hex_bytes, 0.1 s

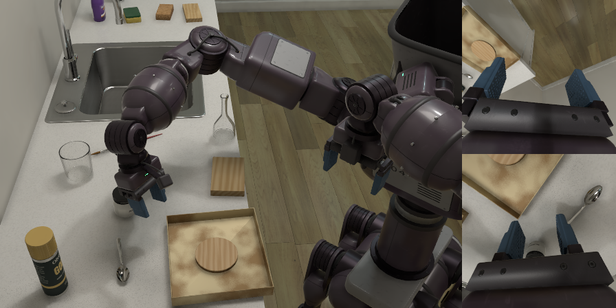R -169 803 806, 22 96 -14, -56 1 -83, 50. L 250 641 733, 0 100 0, 77 0 -64, 94. Camera 929, 1 63 78, 100 -2 0

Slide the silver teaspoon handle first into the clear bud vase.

8368ED8917A183D956852800800800800800800000
